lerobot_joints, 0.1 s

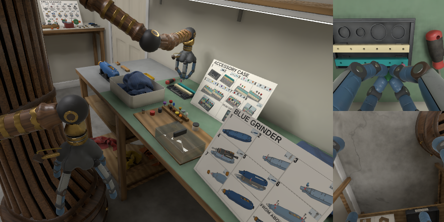R joints 86 37 -104 118 37 -104 -58, 503 -302 57, 0 0 -100, 0 100 0, 195, tips 0 -110 179, 109 0 179, 0 109 179, -109 0 179. L joints 7 57 81 77 -56 -92 -73, 553 725 91, 0 -2 -100, -99 -15 0, 10, tips 0 15 178, 15 0 178, 0 -15 178, -15 0 179. Torso joints 455. Base. Camera 903 -734 663, -26 83 -50, 94 34 7
{"right_j1.pos": 85.7, "right_j2.pos": 36.8, "right_j3.pos": -103.6, "right_j4.pos": 118.1, "right_j5.pos": 37.0, "right_j6.pos": -104.5, "right_j7.pos": -58.1, "right_grip.pos": 100, "right_thumb_x.pos": 0.0, "right_thumb_y.pos": -109.6, "right_thumb_z.pos": 178.9, "right_index_x.pos": 109.4, "right_index_y.pos": 0.0, "right_index_z.pos": 179.0, "right_middle_x.pos": 0.0, "right_middle_y.pos": 109.4, "right_middle_z.pos": 179.0, "right_ring_x.pos": -109.4, "right_ring_y.pos": 0.0, "right_ring_z.pos": 179.0, "left_j1.pos": 6.9, "left_j2.pos": 57.1, "left_j3.pos": 81.0, "left_j4.pos": 77.1, "left_j5.pos": -55.6, "left_j6.pos": -91.7, "left_j7.pos": -72.8, "left_grip.pos": 5, "left_thumb_x.pos": 0.0, "left_thumb_y.pos": 14.8, "left_thumb_z.pos": 178.4, "left_index_x.pos": 15.1, "left_index_y.pos": 0.3, "left_index_z.pos": 178.1, "left_middle_x.pos": 0.3, "left_middle_y.pos": -14.8, "left_middle_z.pos": 178.4, "left_ring_x.pos": -14.6, "left_ring_y.pos": 0.0, "left_ring_z.pos": 178.7, "t1.pos": 455.3, "forward.pos": 0.0, "left.pos": 0.0, "turn_left.pos": 0.0}

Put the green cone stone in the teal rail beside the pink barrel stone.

{"right_j1.pos": 85.7, "right_j2.pos": 36.8, "right_j3.pos": -103.6, "right_j4.pos": 118.0, "right_j5.pos": 37.0, "right_j6.pos": -104.5, "right_j7.pos": -58.1, "right_grip.pos": 100, "right_thumb_x.pos": 0.0, "right_thumb_y.pos": -109.6, "right_thumb_z.pos": 178.9, "right_index_x.pos": 109.4, "right_index_y.pos": 0.0, "right_index_z.pos": 179.0, "right_middle_x.pos": 0.0, "right_middle_y.pos": 109.4, "right_middle_z.pos": 179.0, "right_ring_x.pos": -109.4, "right_ring_y.pos": 0.0, "right_ring_z.pos": 179.0, "left_j1.pos": 7.5, "left_j2.pos": 56.2, "left_j3.pos": 81.1, "left_j4.pos": 75.7, "left_j5.pos": -54.5, "left_j6.pos": -90.0, "left_j7.pos": -72.3, "left_grip.pos": 0, "left_thumb_x.pos": 0.0, "left_thumb_y.pos": 7.1, "left_thumb_z.pos": 174.2, "left_index_x.pos": 4.2, "left_index_y.pos": 0.3, "left_index_z.pos": 172.3, "left_middle_x.pos": 0.2, "left_middle_y.pos": -3.9, "left_middle_z.pos": 172.5, "left_ring_x.pos": -2.9, "left_ring_y.pos": 0.2, "left_ring_z.pos": 172.1, "t1.pos": 455.4, "forward.pos": 0.1, "left.pos": -0.1, "turn_left.pos": 0.0}
